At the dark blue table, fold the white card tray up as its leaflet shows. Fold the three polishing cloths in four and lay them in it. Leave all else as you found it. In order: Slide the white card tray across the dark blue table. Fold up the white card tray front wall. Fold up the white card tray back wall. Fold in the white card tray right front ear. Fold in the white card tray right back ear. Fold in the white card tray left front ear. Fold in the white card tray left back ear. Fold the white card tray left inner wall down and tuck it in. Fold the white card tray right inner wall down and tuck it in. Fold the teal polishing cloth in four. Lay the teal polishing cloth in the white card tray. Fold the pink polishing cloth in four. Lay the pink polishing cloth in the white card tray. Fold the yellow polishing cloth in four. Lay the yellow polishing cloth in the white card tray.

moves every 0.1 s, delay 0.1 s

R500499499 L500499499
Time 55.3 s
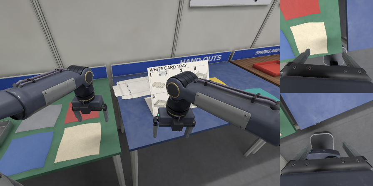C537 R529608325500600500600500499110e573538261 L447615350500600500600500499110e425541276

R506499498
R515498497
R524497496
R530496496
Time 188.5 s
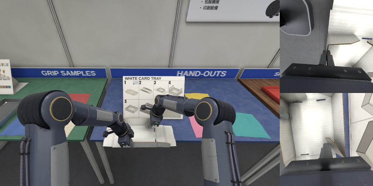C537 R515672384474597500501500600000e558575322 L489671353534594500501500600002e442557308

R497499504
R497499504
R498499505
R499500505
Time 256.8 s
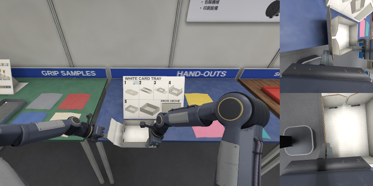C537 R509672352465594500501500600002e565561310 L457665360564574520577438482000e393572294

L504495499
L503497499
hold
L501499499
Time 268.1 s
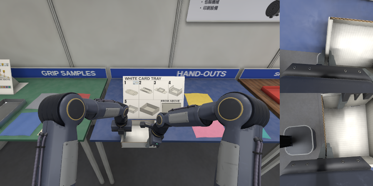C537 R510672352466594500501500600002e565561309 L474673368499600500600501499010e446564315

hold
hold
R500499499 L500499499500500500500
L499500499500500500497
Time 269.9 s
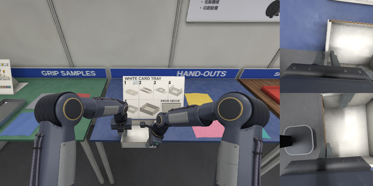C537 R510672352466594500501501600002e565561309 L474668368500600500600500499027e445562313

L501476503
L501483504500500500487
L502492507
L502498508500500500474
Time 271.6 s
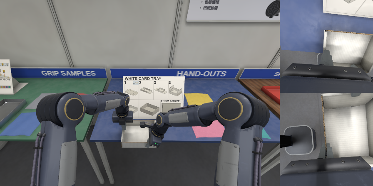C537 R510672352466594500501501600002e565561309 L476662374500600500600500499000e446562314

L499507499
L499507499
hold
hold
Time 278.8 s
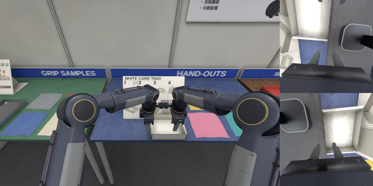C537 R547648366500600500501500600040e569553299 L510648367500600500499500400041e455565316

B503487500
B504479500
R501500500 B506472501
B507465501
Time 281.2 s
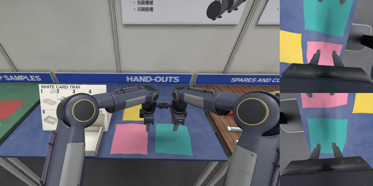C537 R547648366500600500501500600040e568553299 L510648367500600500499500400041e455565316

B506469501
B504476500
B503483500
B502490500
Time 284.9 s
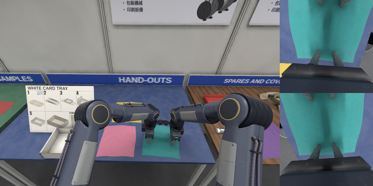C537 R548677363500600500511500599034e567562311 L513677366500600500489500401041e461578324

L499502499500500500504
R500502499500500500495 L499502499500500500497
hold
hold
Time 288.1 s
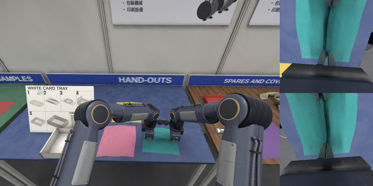C537 R548677363500600500511500599003e567562310 L513676367500600500489500401009e461578324

hold
hold
hold
R500503499
hold
hold
R500502498
L499503499
hold
L499502499
R500503499
hold
hold
R500502498
L499503499
hold
R500503499 L499502499
hold
hold
R500502498
hold
L499503499
hold
R500503499 L499502499
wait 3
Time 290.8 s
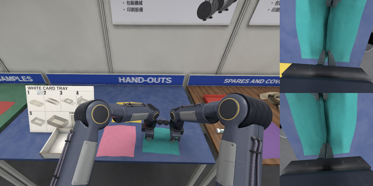C537 R548677363500600500511500599003e567562310 L513676367500600500489500401009e461578324

R500502498
L499503499
hold
L499502499
hold
R500503499
hold
hold
R500502498
L499503499
hold
L499502499
R500503499
hold
hold
R500502498
L499503499
hold
L499502499
R500503499
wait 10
R500502498500500500497 L499501499500500500497
R500501498
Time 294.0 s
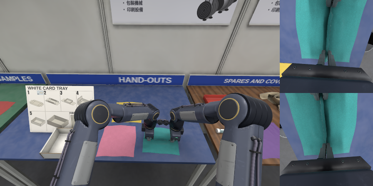C537 R548677363500600500511500599003e567562311 L513676367500600500489500401009e461578324

L499500499
hold
hold
L499500499500500500497
hold
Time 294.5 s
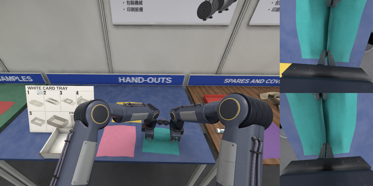C537 R548676362500600500511500599002e567562310 L513676366500600500489500401003e460578324

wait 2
R500499499 L499499499500500500497
R501496499 L499496500
R501493500 L500493500
R500490500 L500490500500501500500
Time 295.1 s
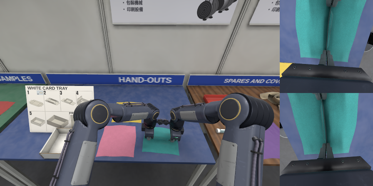C537 R548676362500600500511500599002e567562310 L513675366500600500489500401002e460577323

R500488501 L499488501
R500486502 L499486502
R501485503499501500500 L500485503
R501485504 L500485505
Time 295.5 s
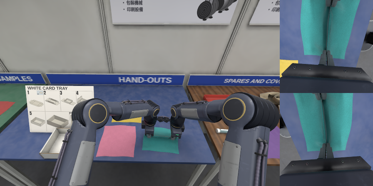C537 R548670363500600500511500599002e568560308 L513670367500600500489500401002e460576323

R501484506 L500485506
R501483508 L500484508
R501484508 L500484508
R501484508 L500484508
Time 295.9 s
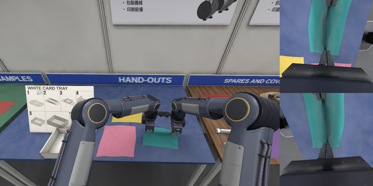C537 R549664367500600499512501599002e568559306 L514664371500600500489500401002e460575322

R500485508 L500485508
R500485508 L500485508
R501486507 L500487506
R501487506 L500488505
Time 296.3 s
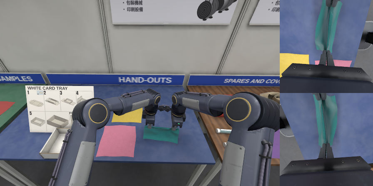C537 R549657370500600499512501599002e568558306 L514658374500600500489500401002e461575322

R500489505 L499489505
R500491504 L499491505
R500493504 L500493504
R500495502 L500495502
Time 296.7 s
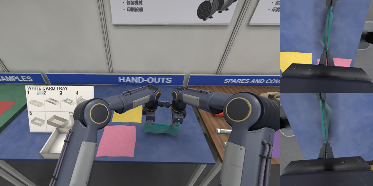C537 R549653373500600499512501599002e568558306 L515653377500600500489500401002e461575322

R500497500 L499496500
hold
L499499499
hold
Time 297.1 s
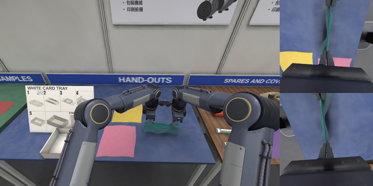C537 R549652373500600499512501599002e568558306 L515652377500600500489500401002e462575322

hold
hold
hold
hold
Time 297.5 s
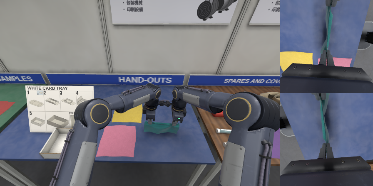C537 R549652373500600499512501599002e568558306 L515652377500600500489500401002e462575322

hold
hold
hold
hold
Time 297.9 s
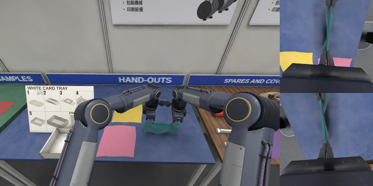C537 R549652373500600499512501599002e568558306 L515653377500600500489500401002e462575322

hold
hold
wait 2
R499499500500498499500 L498499498500498501500
R498499502501496499500 L497499498500496501500
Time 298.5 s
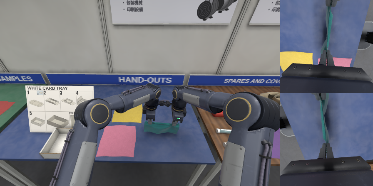C537 R549652373500600499512501599002e568558306 L515653377500600500489500401002e462575322

R497499504501494499500 L496498497500494500500
R496499505500492500500 L495499496500493500500
R494499506500490500500 L494499495500491500500
R493499507500489500500 L494499494500489500500
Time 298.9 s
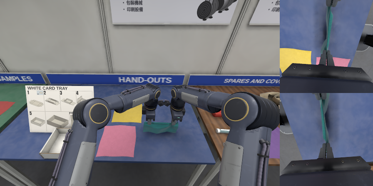C537 R548652375500600500503500600002e567559307 L513652376500600500497500400002e461574321

R492499509500487500500 L493498493500487500500
R491499510501485500500 L493499492500485500500
R490499511501484500500 L493499492500484500500
R488499512500483499500 L493498491500483500500
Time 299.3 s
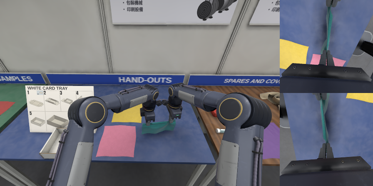C537 R545652379500600500484500599002e566562310 L511652374500600500516500401002e459570319

R487498512500483499500 L493499492500483500500
R486499511500482500500 L494499492500483500500
R486499511500483500500 L495499492500483500500
R486499511500484500500 L495498493500483500500
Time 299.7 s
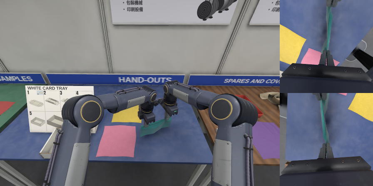C537 R540652385501600500459501591002e564567315 L508652371500600500541500409002e458567317

R486499510501484500500 L496499494500484500500
R487499509501484500500 L497499495500485500500
R488499508500486500500 L498499495500486501500
R488499507500488500500 L498499495500487501500
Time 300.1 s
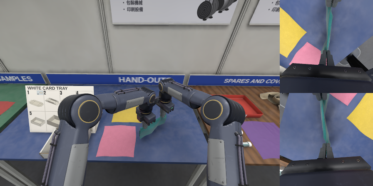C537 R534652390501600500438500579002e560571319 L507652369500600500561500421002e458564314

R489499505500490500500 L499499496500490500500
R491499503500491500500 L499499497500492500500
R494499503501494500500 L499499497500494500500
R496500501501496500500 L499499497500495500500
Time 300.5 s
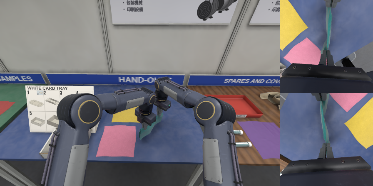C537 R530652392500600500426501568002e557575321 L506652367499600500573500432002e458563313

R500501499 L501501497
R503503497501499501500 L503503496501499501500
R505504495502500502500 L505505495502500502500
R505505494502500503500 L505506494502500502500
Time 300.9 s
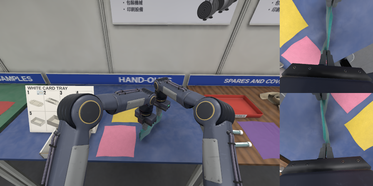C537 R529653393500600501424499565002e558575321 L507653366499600500576501435002e459562313

R506506494503500503500 L505506494503500503500
R507506494503500504500 L506506494504500504500
R508506492504500505500 L508506492504500505500
R508505492505500506500 L508506492505500506500
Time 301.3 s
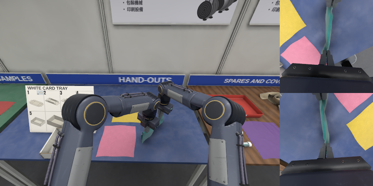C537 R532656390495600504424493565002e563572319 L509655364494600505576507435002e463562311

R508505492506500506500 L508506491505500507500
R508506491506500507500 L508506491506500507500
R509507491506500507500 L509507491506500507500
R510507491507500508500 L509507491507500508500
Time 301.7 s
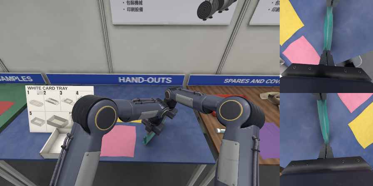C537 R536658387486598512425481564002e572568314 L513658361485598512575519436002e471561308

R509507492507500508500 L508507492507500508500
R510507491507500508500 L509507491507500508500
R509507491507500508500 L509508491507500508500
R509507491507500508500 L509508491507500508500e524508492
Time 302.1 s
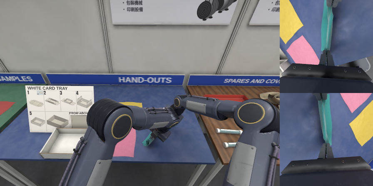C537 R540662384475594522428466561002e582567308 L517662358474594522572534439002e482562304

R509507492507500508500 L508508491507500508500e524510492
R509508492507500508500 L508508491507500508500
R508509491506499508500 L508508491507500508500
R508508492506499508500 L507507492506500507500
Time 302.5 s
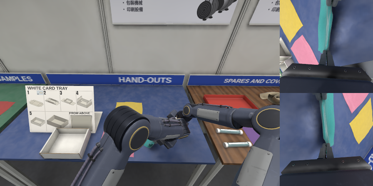C537 R544665380464588532433452557002e592569303 L521666354463587531567548443002e492566300

R508508493506500507500 L507508492505501507500
R507507493505501506500 L507508492505500506500
R507507493504500504500 L507507492504500505500
R507507493504500504500 L506507493504500504500
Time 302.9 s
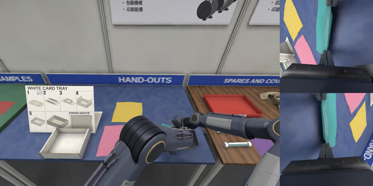C537 R547669377455581538439441552002e602575299 L525669351455580538561559448002e501571296

R506506493503500504500 L505506493503500503500
R505505494503500503500 L505505494503500503500
R504504495503500502500 L504505495502500503500
R504503496502500502500 L503504495502500502500
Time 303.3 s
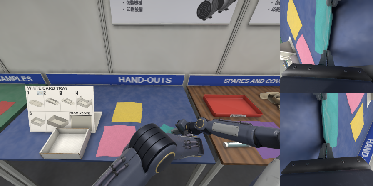C537 R550672375451576542442435549002e609580295 L527672349450576542558565450002e507575293

R502501498 L502502497501500501500
hold
L498499499
hold
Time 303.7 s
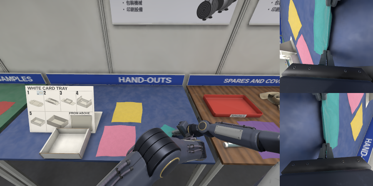C537 R551673374449575543443434548002e611583293 L529673348449574543556567451002e509577292

hold
hold
R498498500501500500522 L498497500500500500522
R495496501501501501500 L496495501
R494495502 L495494502
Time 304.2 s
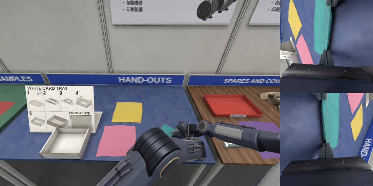C537 R551673374449575543443433548002e611583293 L528673348449574543556567451002e508577292

R495495502 L495495502
hold
R499498499 L499499499
R502497497 L503498496
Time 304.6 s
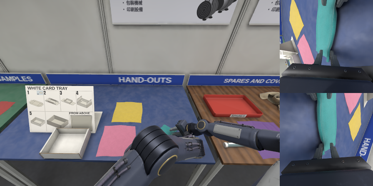C537 R550672375449574544444433548024e610582294 L527671349449574543556567451024e507575292

R505496494 L505496494
R507495492 L507495493
R507494492 L507495493
R507494493499500499500 L507494493500500499500
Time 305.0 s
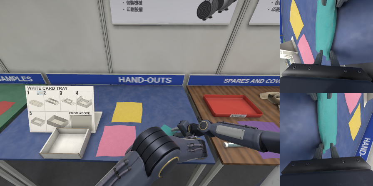C537 R552670373449574544444433548024e612581291 L529670347449574543556567451024e508575291

R505493494499500498503 L505492494499500498503
R503490496498499497500 L503489496498500497500
R501487498497499497504 L501488497497500496504
R499485499496500496500 L500486498496500495500
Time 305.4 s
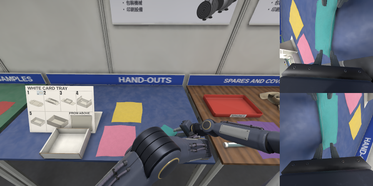C537 R554668371451576543442435549024e611577289 L531667345451576542558565450024e507573290

R499485499496501495506 L499485499496500495506
R499487498496502495500 L497487501497502495500
R500490497495504496500 L497490503497505495500
R500493496495507497500 L496494505497509495500
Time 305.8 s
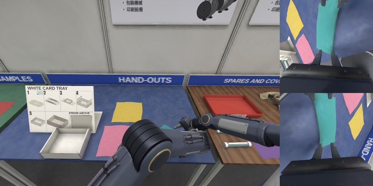C537 R554662371456581539439442554030e605569289 L531662345457582538561558446030e501567291

R499497495495510497500 L494497508498513494500
R498499494494511498500 L493499509498515494500
R498499494494512498500 L493499510498516494503
R499500494494513499503 L494500510497516495500
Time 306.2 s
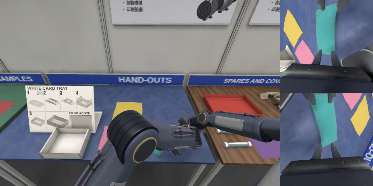C537 R554660369464586537445449566030e598563289 L530660348471586541555551434030e493561293

R498499494494513499500 L494500510497516495500
R497500493494513500500 L494500511497516494500
R496500493494513500500 L495499510496516494500
R495500494493514500500 L496499510496516495500
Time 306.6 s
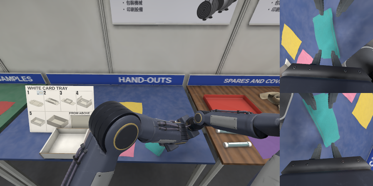C537 R554661367472589535459456580033e591557290 L528661353487590542541544420033e483557297

R494499494493514500500 L496500510496516495500
R495499494494514501500 L497500510495517495500
R495500494494514502503 L498500509495516495500
R494500495494514502500 L498500510495516495503
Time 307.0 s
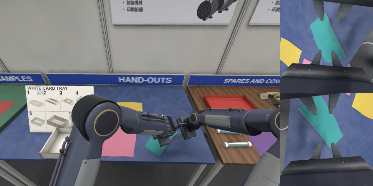C537 R552661365478592531477464590033e585554291 L527661358504593537523535409033e472557304

R493499495494514502500 L498500509495516496500
R492499496494513503500 L498499509495516496500
R492499496494513503500 L499499508495516496500
R493500496494513503500 L499500508495515496500
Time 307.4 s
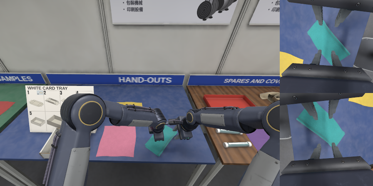C537 R550661363481594527498472596036e580552292 L526661362517595527502527404036e460561312

R492500497495513503500 L500500507494515497500
R493500497495513504500e490498504 L500500506494515498500
R492500497496513504500e491498504 L500500505495514498500
R492500498496512504500e494500504 L500500505495513498500
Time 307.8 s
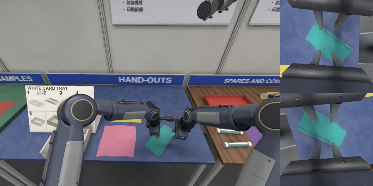C537 R547661362481595523518480596036e576551293 L526661365526596514481519404036e452569319

R492500498496512504500 L501500505494513498500
R493499499496512504500 L501500504494513499500
R493499499497511504503 L501499503495512499503
R493499499497511504500 L501499503496512499500
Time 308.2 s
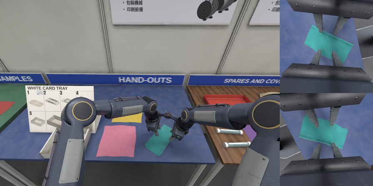C537 R544662361479595521537487592036e574551294 L527661368530596501463512408036e449578325

R493499499498510504500 L501500503496511499500
R494499500498510504500 L501500503496510500500
R494500500498510504500 L501499502496509500500
R495500500498509503500 L501499502496509500500
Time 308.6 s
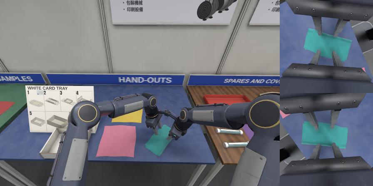C537 R541661361477595521552493585039e573551295 L527661370529595489448506415039e451585328

R495500499498508503500 L500500501496509500500
R495499500499507503500 L500500501497508500500
R495499500499507503500 L500499501498507501500
L500499500498504501500
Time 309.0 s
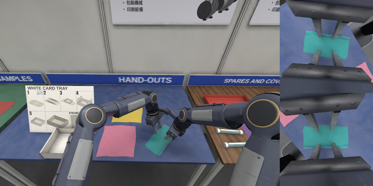C537 R539662362475594522562498578039e572551296 L528661371527594480438502422039e455590330

hold
hold
hold
R499503499500501500500 L500504499501500499500
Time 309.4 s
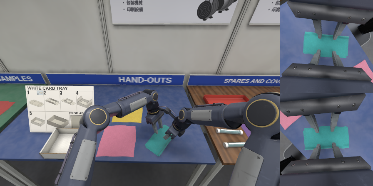C537 R538662362474594522565500576039e571551296 L528661371526594477435499424039e457592330

R499508499500501500503 L500509499501500499503
R498513498500501500500 L499514499500501500500
R498516498 L498516499
R498518498500501500500 L498518499500501500500
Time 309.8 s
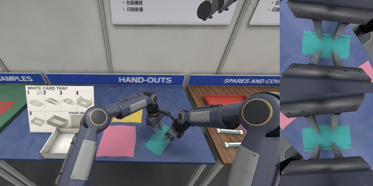C537 R538666362474594523566500575041e571552298 L528666371526594477434500425039e457593331

R498517499500502500500 L498518499501501500500
R498514499 L498514499501501500500
R499510499 L498510499500501500500
R499505499501500500500
